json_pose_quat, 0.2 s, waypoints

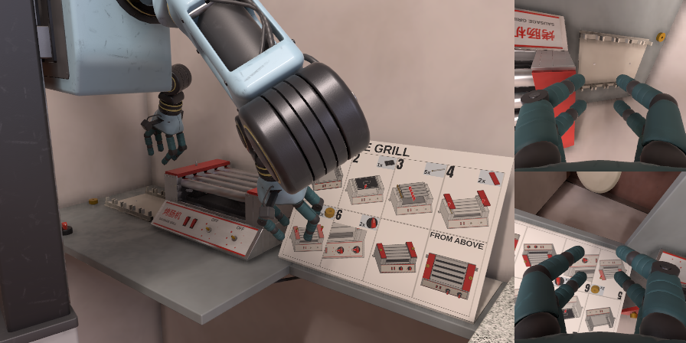R 323 -158 142, 44 14 -89, -53 84 -13, 36, tips 19 -26 131, 19 26 131, -19 26 131, -19 -26 131. L 308 392 190, -2 40 -92, -36 85 38, 35, tips 18 26 131, 19 -25 131, -19 -26 131, -19 26 131. Base. Camera -187 -763 445, 56 79 -24, 82 -58 -1
{"right": {"position": [0.323, -0.158, 0.142], "rotation": [0.238, -0.284, 0.929, 0.002], "gripper": 0.036, "thumb": [0.019, -0.026, 0.131], "index": [0.019, 0.026, 0.131], "middle": [-0.019, 0.026, 0.131], "ring": [-0.019, -0.026, 0.131]}, "left": {"position": [0.308, 0.392, 0.190], "rotation": [0.028, -0.183, 0.962, 0.202], "gripper": 0.035, "thumb": [0.018, 0.026, 0.131], "index": [0.019, -0.025, 0.131], "middle": [-0.019, -0.026, 0.131], "ring": [-0.019, 0.026, 0.131]}, "base": [0.000, 0.000, 0.000]}

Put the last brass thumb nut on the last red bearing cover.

{"left": {"position": [0.274, 0.452, 0.166], "rotation": [-0.033, -0.003, 0.967, 0.251], "gripper": 0.036, "index": [0.019, -0.026, 0.131]}}
